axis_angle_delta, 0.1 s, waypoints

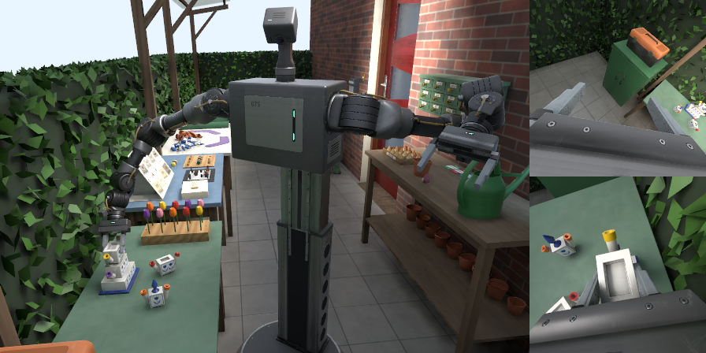R 412 -570 151, 51 38 -77, 60 -80 -1, 52. L 251 524 618, 81 -23 -54, -21 -97 10, 110. Base. Camera 1070 569 890, -79 -51 -35, -54 84 -2

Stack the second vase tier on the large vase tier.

right position: -0.1 0.1 -1.0; rotation: -0.18 -0.66 -0.73 0.8; gripper: 4.2
left position: 0.0 0.0 0.0
base: 0.0 0.0 0.0
